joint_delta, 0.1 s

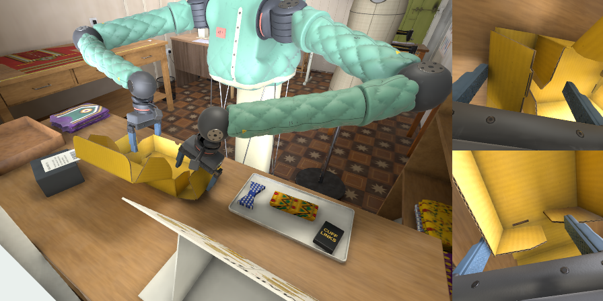R joints 81 26 -95 111 68 -81 -13, 678 56 916, 18 3 -98, 97 18 18, 102. L joints 70 67 -85 116 86 -62 57, 681 309 912, 11 -35 -93, 17 -92 36, 110. Torso joints 719. Base. Camera 1024 727 1390, -62 -52 -59, -65 76 0

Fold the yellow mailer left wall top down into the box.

R495498499488521499486499 L483528522514554588448500
